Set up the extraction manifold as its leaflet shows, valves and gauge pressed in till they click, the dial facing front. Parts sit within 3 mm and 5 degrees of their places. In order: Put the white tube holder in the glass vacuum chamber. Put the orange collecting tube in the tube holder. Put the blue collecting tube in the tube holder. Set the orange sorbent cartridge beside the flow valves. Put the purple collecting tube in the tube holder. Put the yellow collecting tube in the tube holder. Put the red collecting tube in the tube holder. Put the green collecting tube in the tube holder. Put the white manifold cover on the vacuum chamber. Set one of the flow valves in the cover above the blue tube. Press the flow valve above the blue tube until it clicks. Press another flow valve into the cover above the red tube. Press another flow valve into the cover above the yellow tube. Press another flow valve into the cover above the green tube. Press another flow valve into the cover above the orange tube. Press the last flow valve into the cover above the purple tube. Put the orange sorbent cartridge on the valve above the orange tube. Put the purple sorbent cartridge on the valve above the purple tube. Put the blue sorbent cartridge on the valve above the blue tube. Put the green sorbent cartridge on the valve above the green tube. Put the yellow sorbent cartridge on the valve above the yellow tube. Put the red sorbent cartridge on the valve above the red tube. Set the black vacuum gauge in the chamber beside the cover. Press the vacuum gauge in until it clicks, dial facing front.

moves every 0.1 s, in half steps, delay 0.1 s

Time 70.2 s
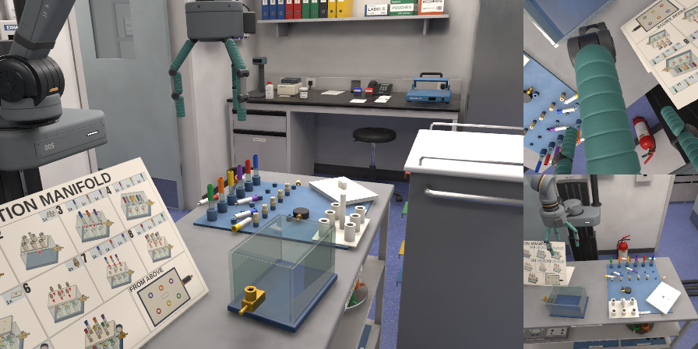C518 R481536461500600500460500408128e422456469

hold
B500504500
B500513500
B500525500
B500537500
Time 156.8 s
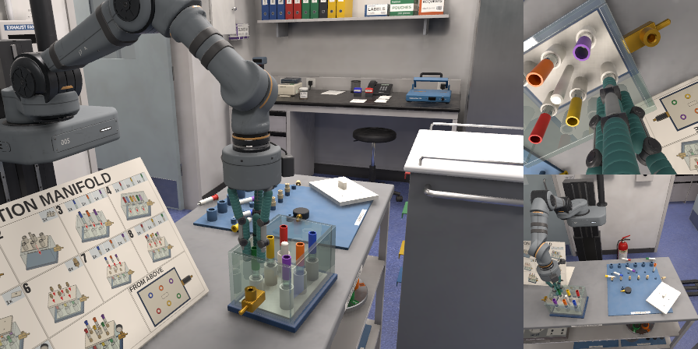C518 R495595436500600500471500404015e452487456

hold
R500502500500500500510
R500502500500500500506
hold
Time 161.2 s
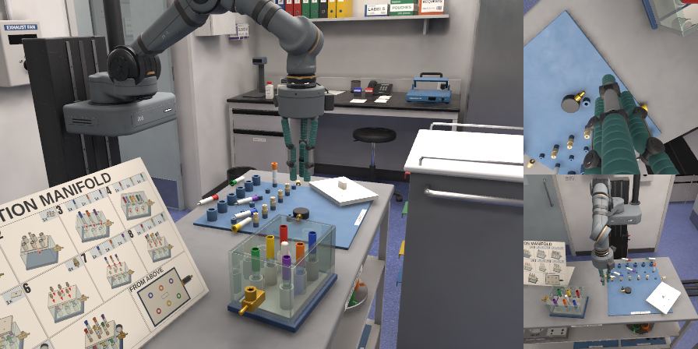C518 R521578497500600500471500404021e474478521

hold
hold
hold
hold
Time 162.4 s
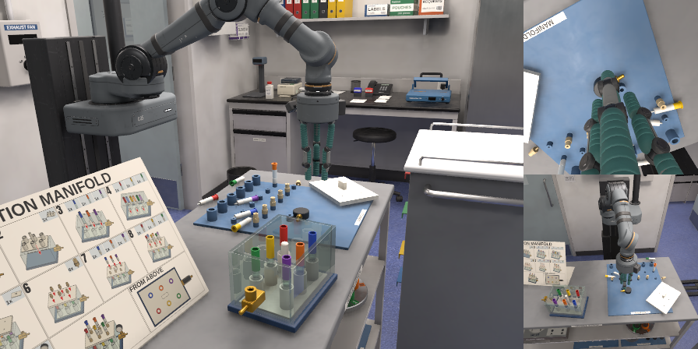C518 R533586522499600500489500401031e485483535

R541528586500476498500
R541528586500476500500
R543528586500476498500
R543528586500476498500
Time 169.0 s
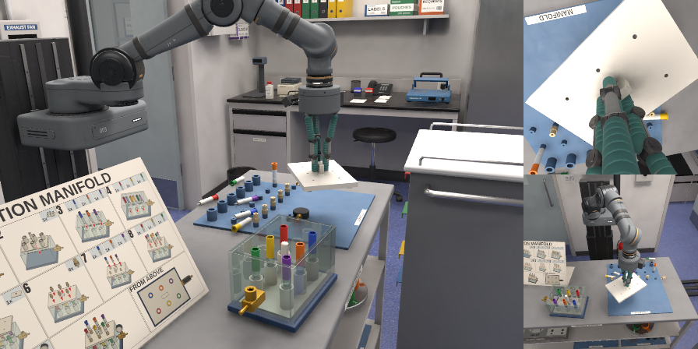C518 R536582524501600500514499401015e480485525

R449496404500534502500
R449494402500534502500
R449496402500534500500
R451496402500534500500
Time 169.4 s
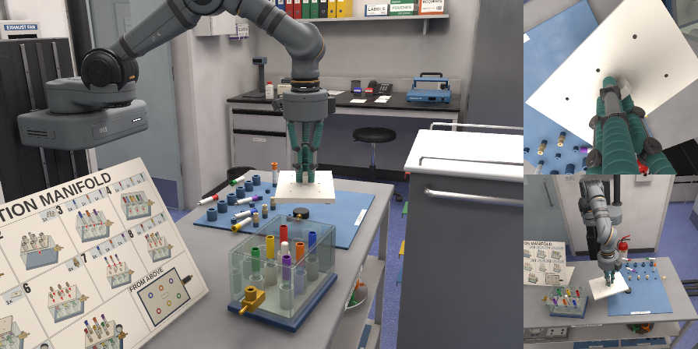C518 R523581500500600500485500401015e473479511

R451496404500532502500
R451496404498532502500
R449498404498530500500
R451496404500526500500
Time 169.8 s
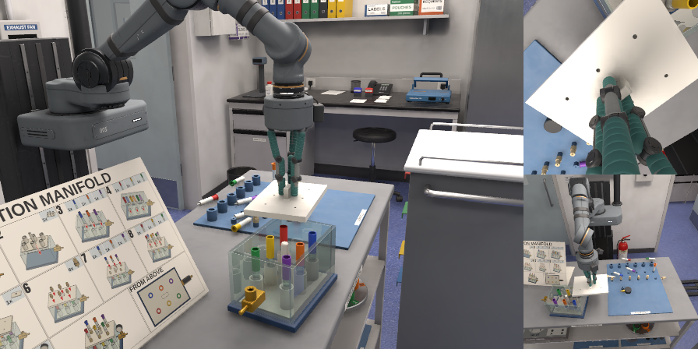C518 R514581481500600500464500407015e466477498

R457494416500520500500
R467496436498514500500
R482498466
hold
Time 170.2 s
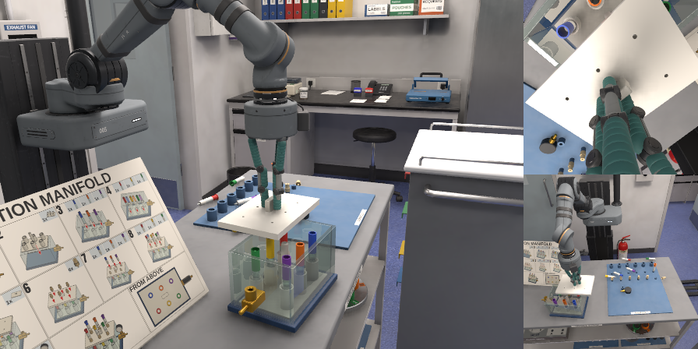C518 R504580462500600499449500414015e459476487

hold
hold
R508498478
R516498456
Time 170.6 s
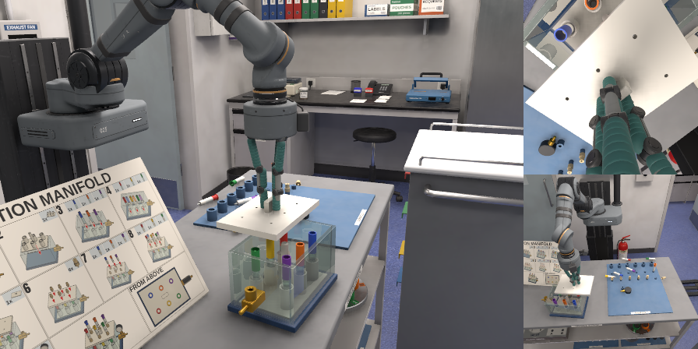C518 R504580461500600499449499414015e459476487

R520502444
R522502442
R520500448
R516500460
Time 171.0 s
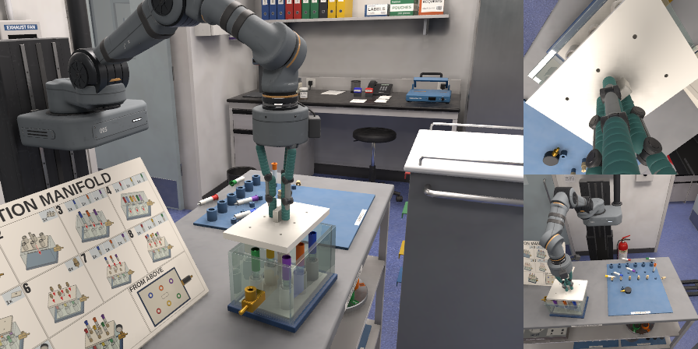C518 R508581451499600500449499414015e462484481

R510506476
R504510492
R502512500
R500512502500502500500
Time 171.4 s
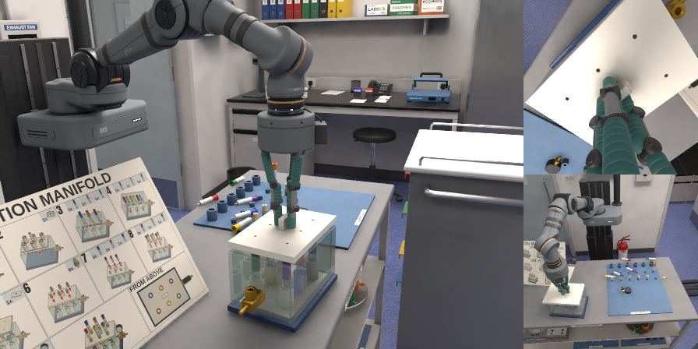C518 R510583445500600499449499414015e464490478

R500510500
R500508500500500500500
hold
hold
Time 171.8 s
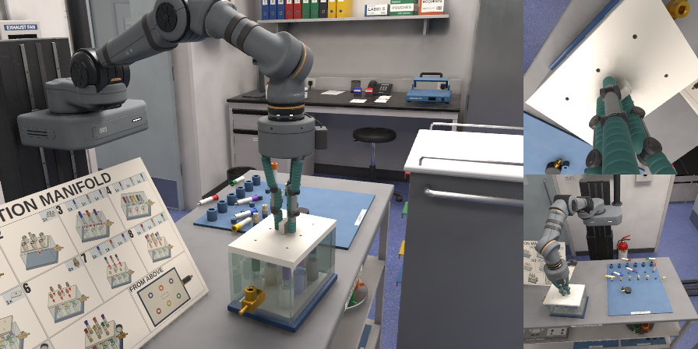C518 R510585445500600499448499414015e464492478

R498504500500500500512
hold
hold
hold
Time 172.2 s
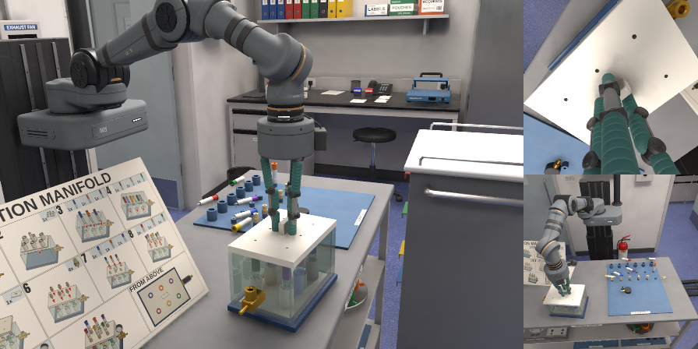C518 R510585445500600499448499414027e464492477

hold
hold
R502468500
R502440508500500500496
R506446538500498500500
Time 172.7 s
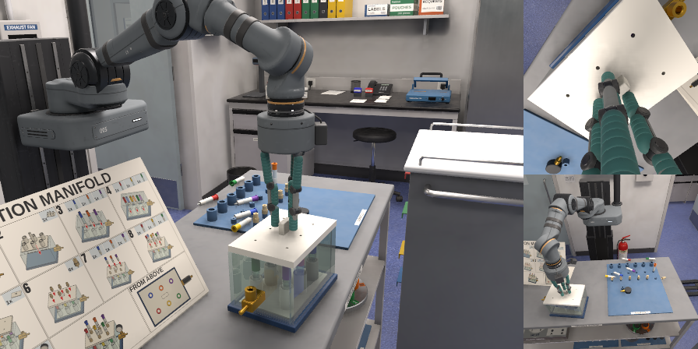C518 R510581445500600499448499414027e464491478

R509474572500494500500
R515502596500494500500
R517520604500494502500e510480550
R517526606502492502500e514488550
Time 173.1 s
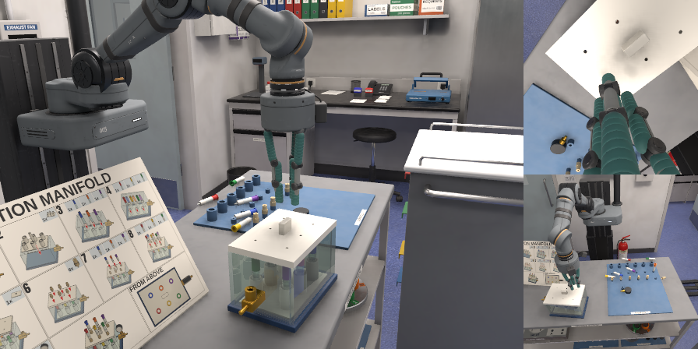C518 R513577461501600499452499413023e464481486

R515526602502492500500
R517524604502492500500
R517526606500490500500
R517526606500490500500
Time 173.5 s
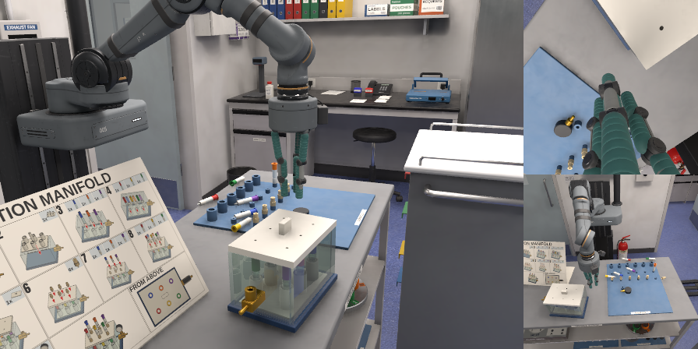C518 R516582481500600499456500410023e467479498

R517526606502490500500
R517526604502490500500
R517526604500490500500
R517524606500490500500
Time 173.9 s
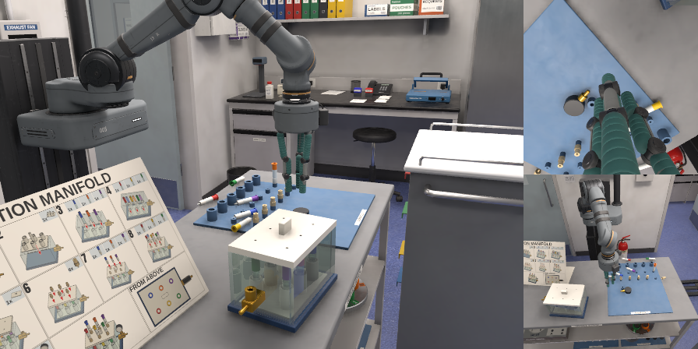C518 R520589507500600499464499407023e472479512

R517526606502490500500
R517526604502490500500
R517526604500490500500
R517526604500490498500
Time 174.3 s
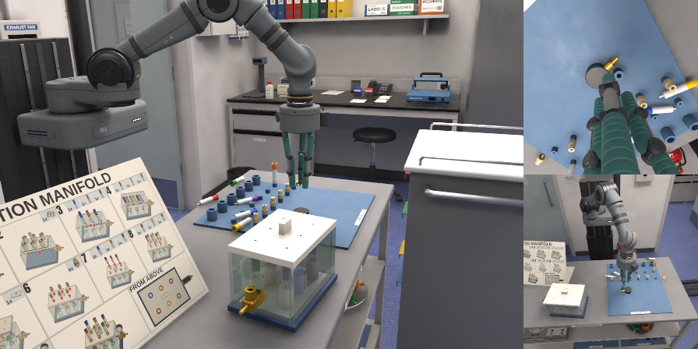C518 R524594531500600500471499404023e478483526

R517526606502490498500
R517524604502490500500
R517526604500490500500
R519526604500490498500
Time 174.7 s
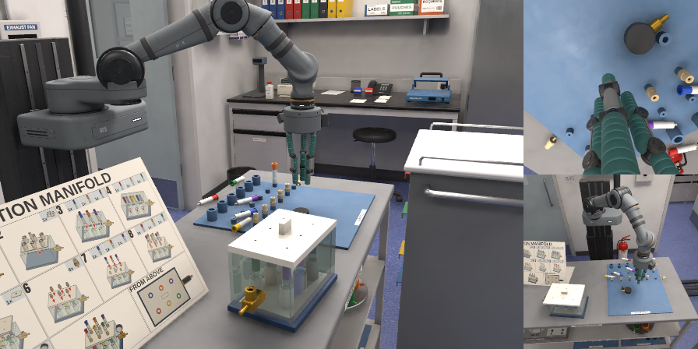C518 R528600554499600500479500402023e482489542

R517526606500490498500
R517526604502490498500
R517526604502492498500
R519526604500494500500
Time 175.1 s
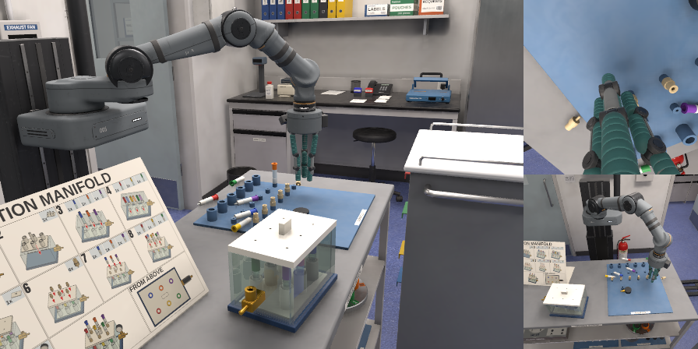C518 R531605574500600500485500401023e485498558

R517526604500494500500
R515522590500494498500
R513516568
R508510538502498498500
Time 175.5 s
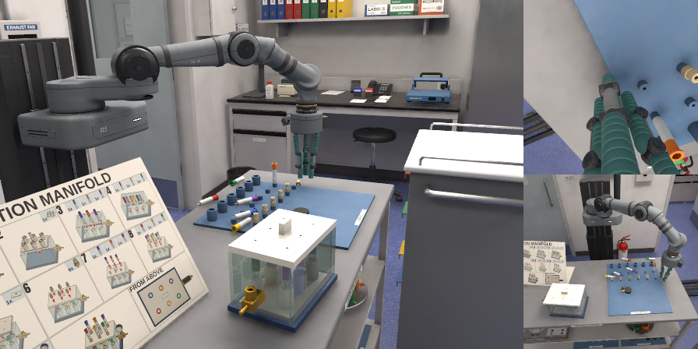C518 R535611596499600499490499401023e486511575

hold
hold
hold
R488506514
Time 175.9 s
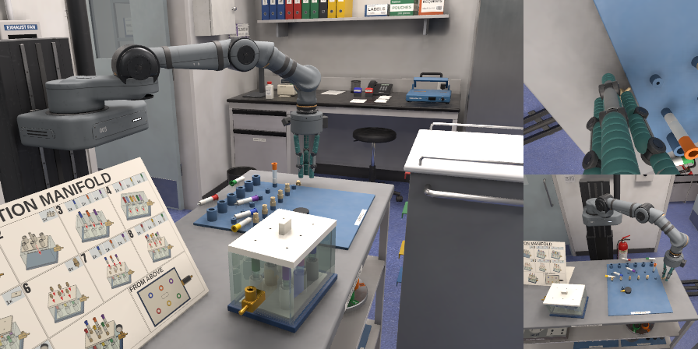C518 R536612601500600500491500400023e486515578

R476514528500502500500
R474516530
R478514524500504500500
R486514514
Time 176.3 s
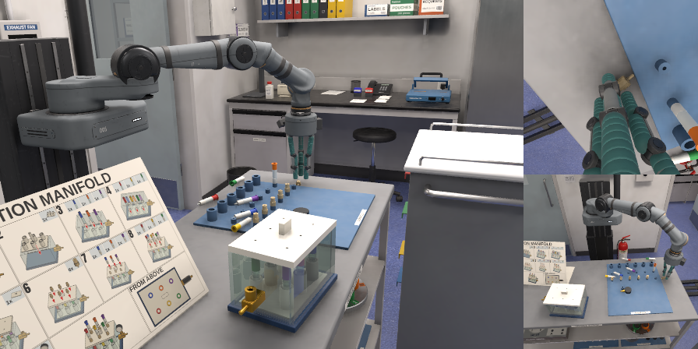C518 R531615606500600500490500401023e484515581

R496518504
R500522500
R502520500
R502512500
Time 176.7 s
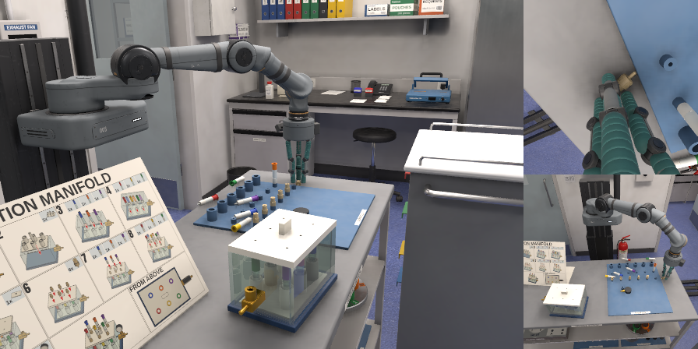C518 R530618607500600500488500401023e484517582

hold
hold
R500500500500500498477
hold
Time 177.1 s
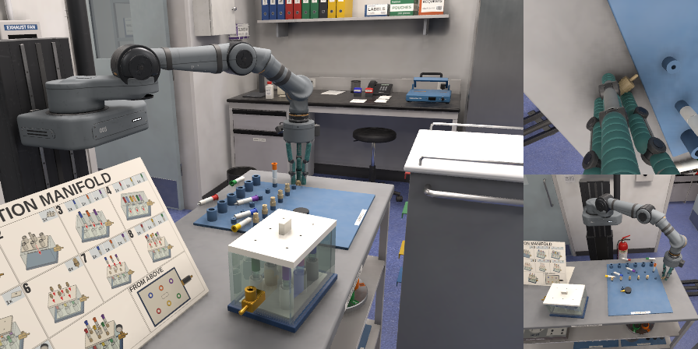C518 R530620607500600500489500401023e484518582

hold
hold
hold
hold
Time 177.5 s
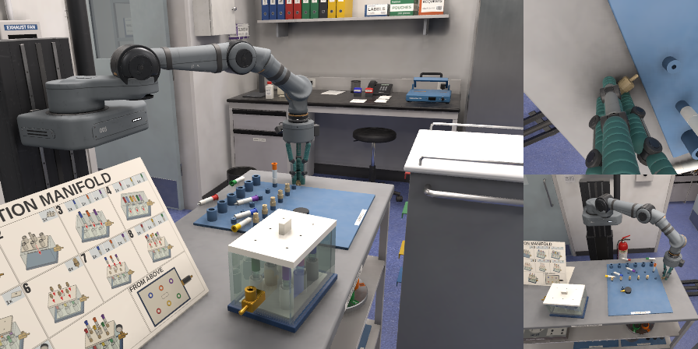C518 R530620607501600500489500401016e484518582

hold
hold
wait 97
R500468496502500502500
R498438484504504502500e498446472
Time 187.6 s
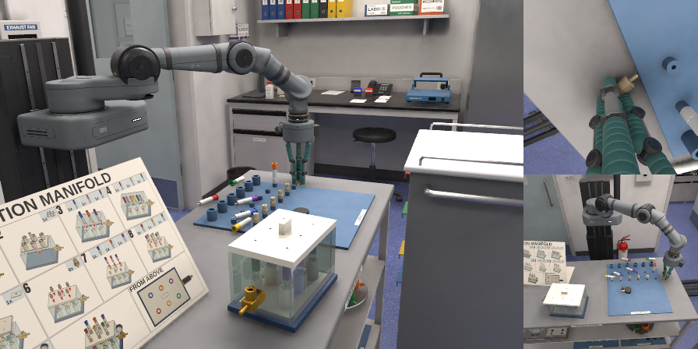C518 R530620607500600500489500401015e484518582

R494438452510510502500e500434438
R491454420516514504500
R493466400522518506500
R493474396524520506500
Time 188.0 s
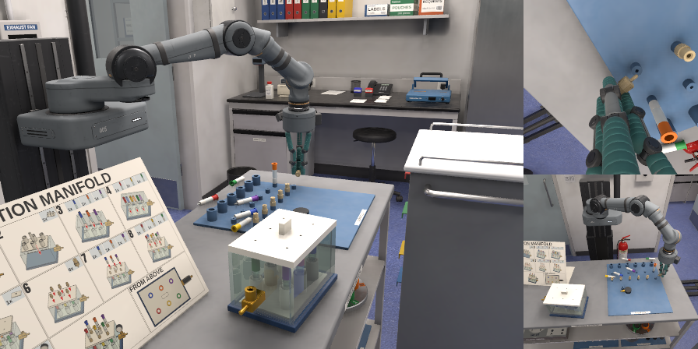C518 R529607595500600509481509402015e484504570

R491476398526522506500
R491474400528522504500
R493476408528522500500
R495480420528522494500
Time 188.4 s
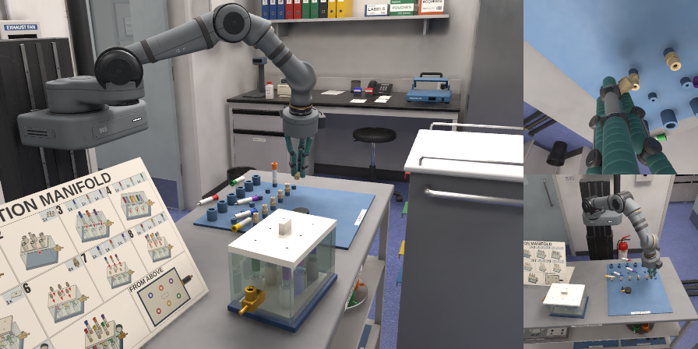C518 R527602575500597525467524409015e482495544

R497482428528524490500
R499482430528524488500
R499482430528522488500
R499482430528522488500
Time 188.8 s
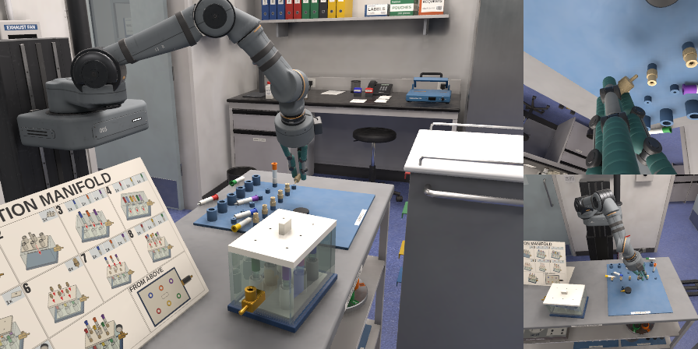C518 R527598559512589544454544423015e475491523

R499482434526524486500
R498482438524524484500
R498484442520524482500e434522439
R498486442518526480500e434526447
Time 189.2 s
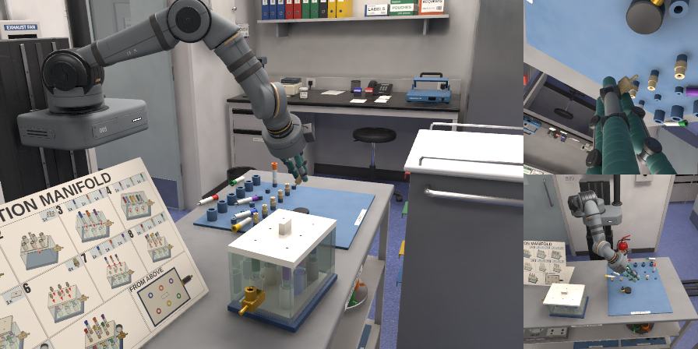C518 R526594543533576556447564444015e465493505

R500484444518526478500
R500484444518526478500
R500484444516526478500
R500484442516526478500
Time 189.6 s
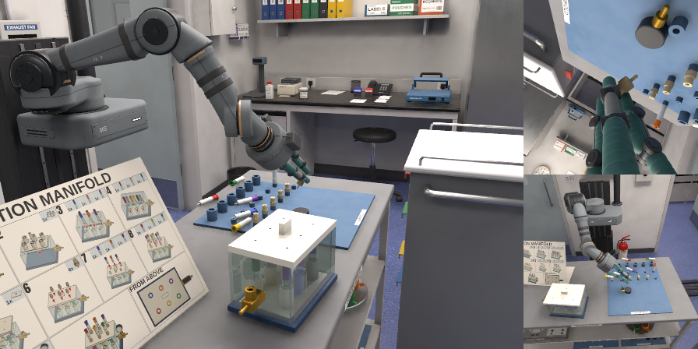C518 R526590530555562556449578464015e451498495

R498484442516526478500
R500484442514528478500
R500484442510530478500
R498486444506530480500
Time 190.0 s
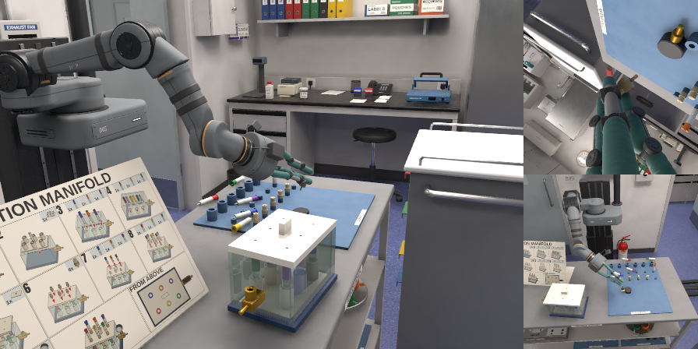C518 R526587518575545548458589483015e439504490

R498484444502532480500
R498484442502532480500
R498484440504532480500e488514502
R498486438504532480500e506512498
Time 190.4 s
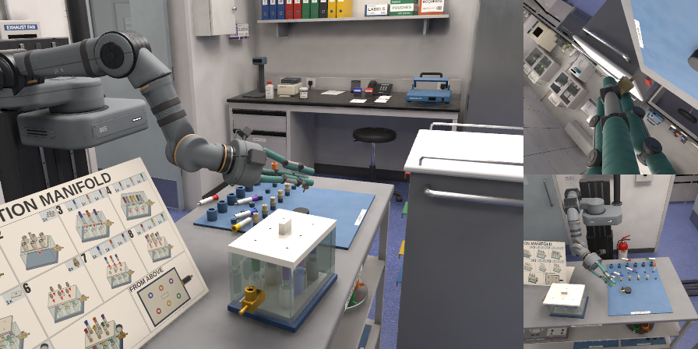C518 R525583505590531529469595494015e431509491

R500486438504532480500e508516502
R499484436502532480500e510518502
R495484434500534484500e512512506
R495484432498536486500e508508514
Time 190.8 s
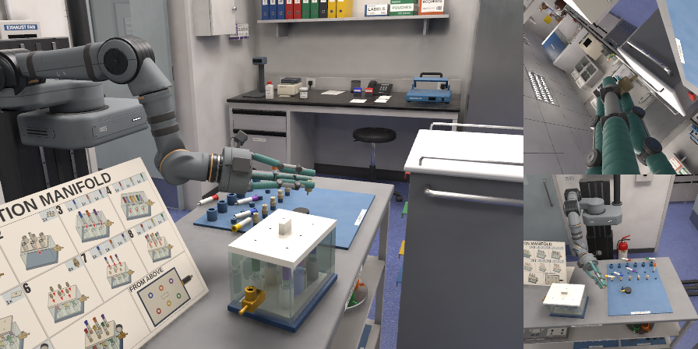C518 R525580491598517507483598502015e432511491

R497484430496536488500e512506514
R497482428496536490500e516504512
R495482424496536492500
R495482422496536492500
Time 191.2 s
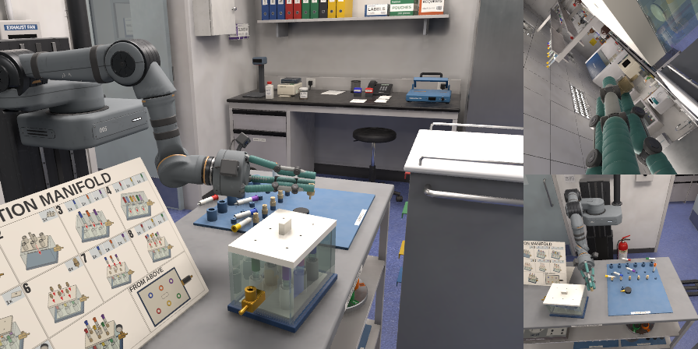C518 R524576475598509480491600502015e434513493

R495482426496534492500
R497484430498530492500
R497492436498526492500
R498512446498524494500
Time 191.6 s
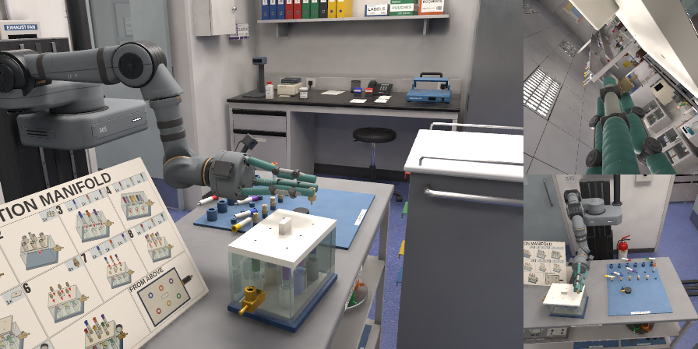C518 R522572458591502458498600501015e438514494

R500524462498518496500e580524495
R502516484498510498500e544520502
Re514508504
hold
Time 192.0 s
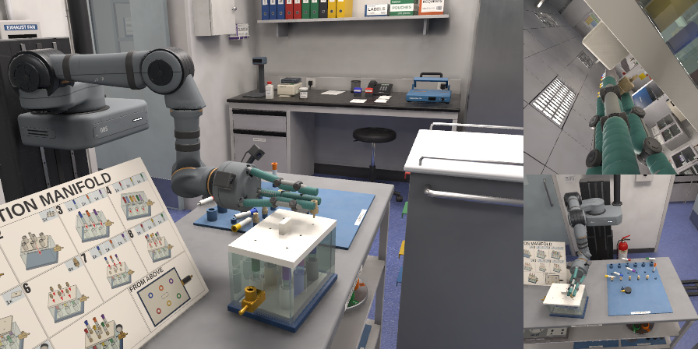C518 R522576452585500448500600499015e452517491

hold
hold
hold
R500500502
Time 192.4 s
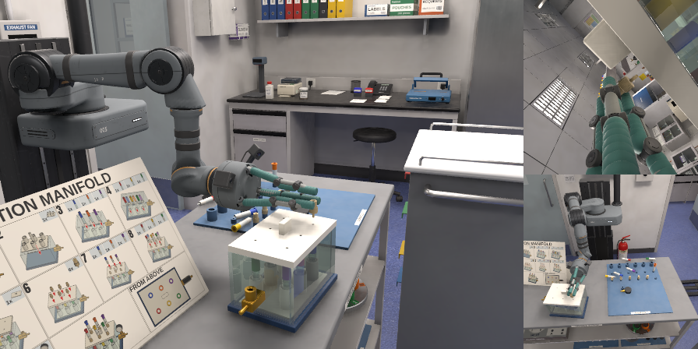C518 R522576452585500448500600500015e452517492

R500502502
R502502502
hold
hold
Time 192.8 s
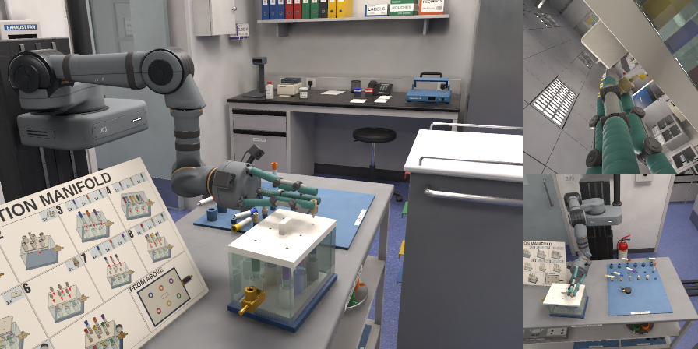C518 R522576452586500448500600500015e452517492

hold
hold
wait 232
R500508498498500500500e510508496
R500516498498500502500e514514494
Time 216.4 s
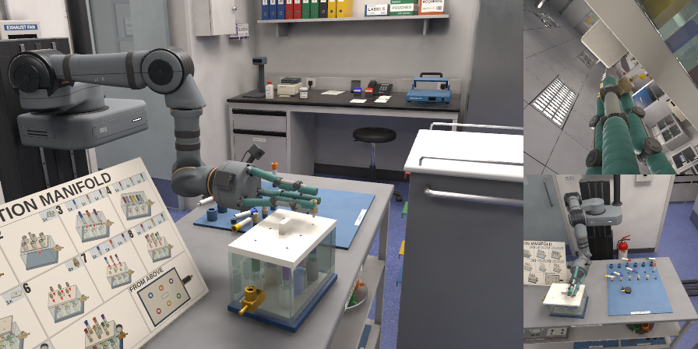C518 R522576452586500448500600500015e452517492

R500520498498500502500e512514498
R500518498
R498520500
R498522500e512518500
